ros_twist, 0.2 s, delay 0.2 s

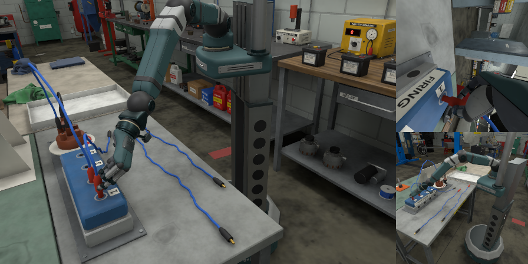R 551 631 971, 78 13 -61, -20 98 -4, 7, tips 16 31 124, 18 61 126, 7 45 63. Base. Camera 415 1296 1414, -17 -88 -45, -98 21 -5

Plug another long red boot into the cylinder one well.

twist: {linear: {x: 0.000, y: -0.006, z: -0.053}, angular: {x: 0.00, y: 0.00, z: 0.00}}
gripper: {position: 0.000}
thumb: {thumb_x: 0.005, thumb_y: 0.016, thumb_z: -0.015}
index: {index_x: 0.006, index_y: -0.015, index_z: -0.016}
middle: {middle_x: 0.000, middle_y: 0.000, middle_z: 0.000}
cmd_vel: {linear: {x: 0.000, y: 0.000}, angular: {z: 0.00}}
